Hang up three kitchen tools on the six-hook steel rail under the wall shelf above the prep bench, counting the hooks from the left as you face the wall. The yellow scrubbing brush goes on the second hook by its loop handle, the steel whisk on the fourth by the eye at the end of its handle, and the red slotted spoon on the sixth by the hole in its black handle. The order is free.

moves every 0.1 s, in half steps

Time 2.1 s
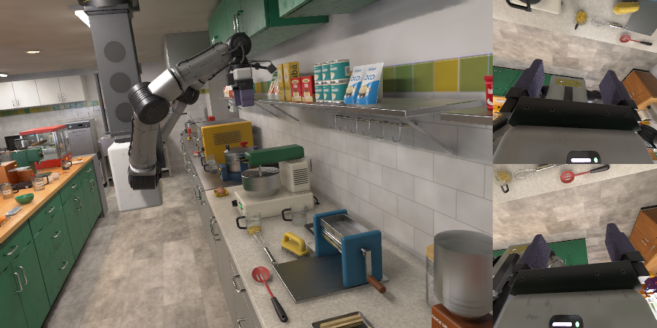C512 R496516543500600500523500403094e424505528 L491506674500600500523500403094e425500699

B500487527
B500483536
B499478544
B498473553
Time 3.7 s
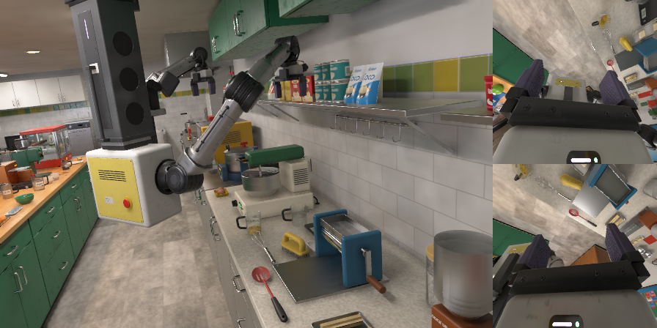C512 R540515602500600500584500446094e499505541 L445506692500600500584500446094e380500663

B477476566
B478480559
B480484551
B483487543
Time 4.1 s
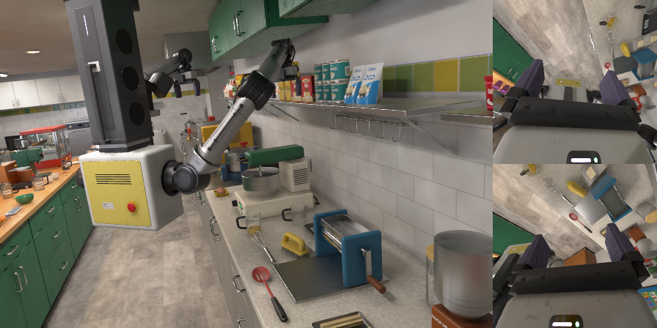C512 R537516616500600500593500462094e507505549 L427506689500600500593500462094e368500649

B487491535
B490494526
B494496516
hold
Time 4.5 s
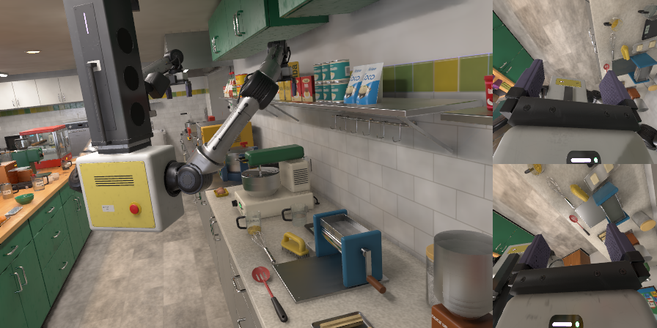C512 R534515623500600500595500470094e510505554 L418506686500600500595500470094e363500642

hold
hold
R498528496502500496468 B500500501
R497560492505498492500
